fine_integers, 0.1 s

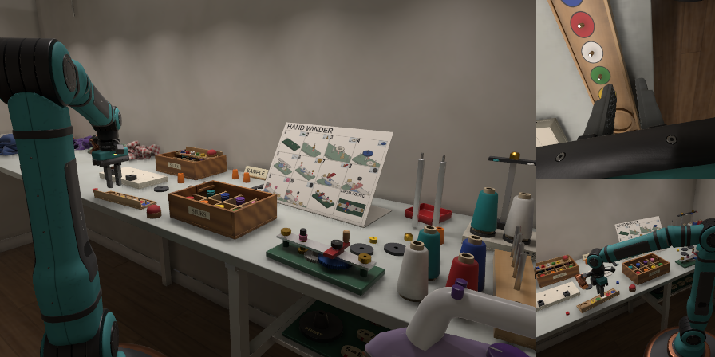R 237 497 874, 0 1 -100, -90 -44 0, 24. Base. Camera 62 -814 1220, 51 82 -26, 85 -53 -1
23737,49721,87428,-26642,16545,26,2393,0,0,0

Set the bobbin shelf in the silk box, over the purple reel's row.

23769,49723,84703,-26647,16548,24,2394,1,-16,-2
